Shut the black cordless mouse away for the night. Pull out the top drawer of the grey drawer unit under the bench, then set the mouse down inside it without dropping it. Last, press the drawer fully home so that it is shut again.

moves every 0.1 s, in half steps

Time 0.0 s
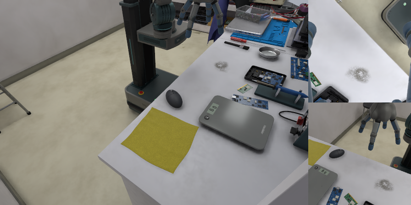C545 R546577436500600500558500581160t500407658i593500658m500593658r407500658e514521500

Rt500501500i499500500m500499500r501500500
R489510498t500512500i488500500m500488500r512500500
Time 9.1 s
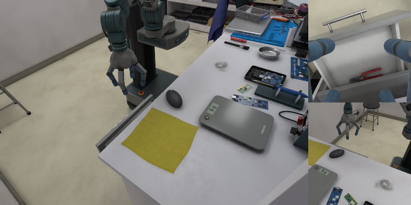C545 R469624403507600494599492487104t500438658i561500658m500561658r439500658e482536473

hold
R504498499
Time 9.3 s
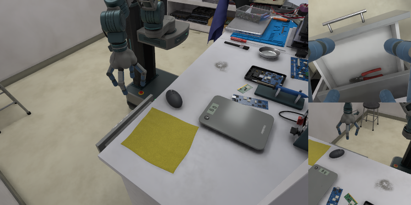C545 R469624403507600495599492487104t500438658i561500658m500561658r439500658e482536473

R521478495502504499500
R543458489503508501500
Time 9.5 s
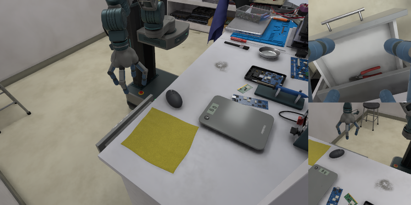C545 R472621402507600495598492484104t500438658i561500658m500561658r439500658e483536473

R563448480503512503500
R577450473503516503500
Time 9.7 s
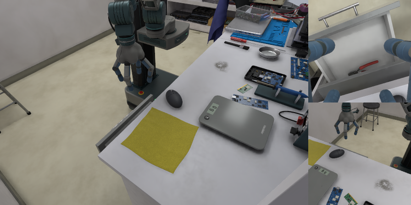C545 R479615400505600496598494479104t500438658i561500658m500561658r439500658e488535472

R587462470503518503500
R590472467504518505500
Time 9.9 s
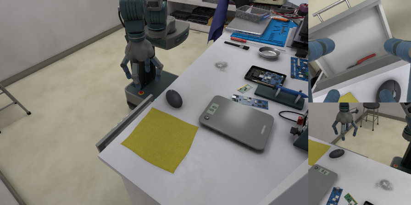C545 R488611397504600497596495473104t500438658i561500658m500561658r439500658e493535470

R593484463504518505500
R593492462503518503500
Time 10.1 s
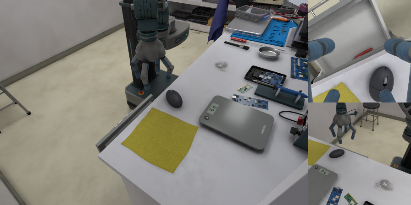C545 R499610393502600498594498466104t500438658i561500658m500561658r439500658e500537467

R587498464503516503500
R578500469503512503500
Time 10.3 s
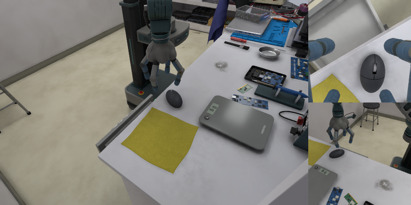C545 R507610389501600499592499461104t500438658i561500658m500561658r439500658e506540463

R565500473503508501500
R548498479500506500500
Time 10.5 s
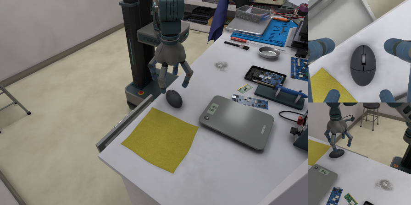C545 R514609387500600500591500458104t500438658i561500658m500561658r439500658e511544459

R526500489500504500500
hold
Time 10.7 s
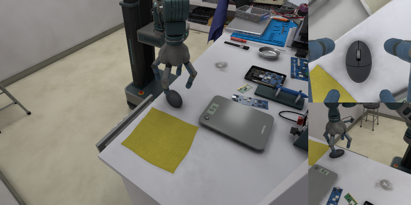C545 R516610386500600500590500457104t500438658i561500658m500561658r439500658e513546458

hold
hold
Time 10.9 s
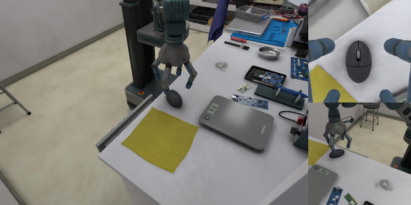C545 R516610386500600500590500457104t500438658i561500658m500561658r439500658e513546458

hold
R502518493t500505500i495500500m500495500r505500500
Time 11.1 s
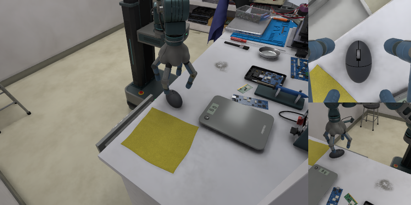C545 R516610386500600500590500457104t500438658i561500658m500561658r439500658e513546458

R506536485t500510500
R508552480t500505500m500495500
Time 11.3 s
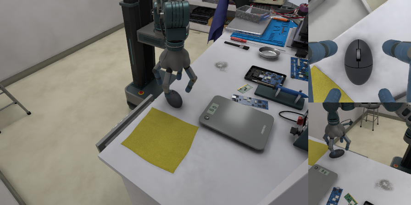C545 R517615384500600500590500457093t500445658i557500658m500557658r443500658e513548456

R507556483t500505500i495500500m500495500r505500500
R502552489i495500500m500495500r505500500
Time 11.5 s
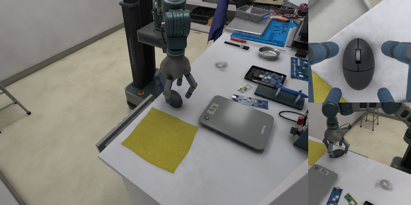C545 R517621382500600500590500457089t500447658i555500658m500555658r445500658e514551454

R502544493i497500500m500497500r503500500
R501532497t500508498i489500498m500489498r511500498
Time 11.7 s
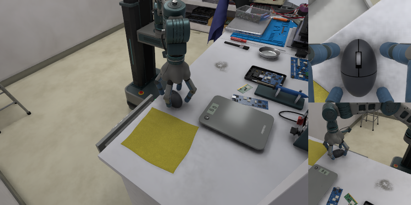C545 R517625381500600500590500457086t500448658i553500658m500553658r447500658e514553453

R501522497t500501500i498500500m500498500r502500500
R499510498t500499500
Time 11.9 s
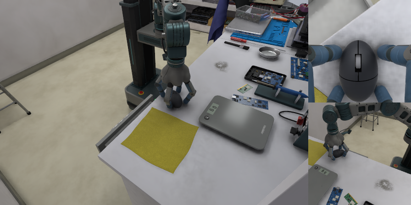C545 R517627381500600500590500457078t500451657i549500657m500549657r452500657e514553453

hold
R500502500500498500500t500497500r496500500
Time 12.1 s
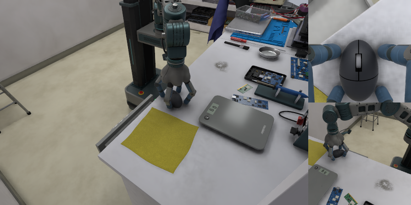C545 R517627381500600500590500457082t500450657i549500657m500550657r451500657e514553453

Ri503500500
R500502500500500500500m500501500r496500500
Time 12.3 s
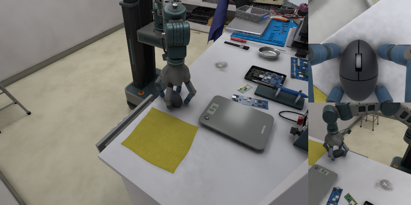C545 R517627381500600500591500458083t500448657i550500657m500550657r448500657e514553453

Rt500506500i495500500m500494500r506500500
Rt500512500i488500500m500488500r512500500
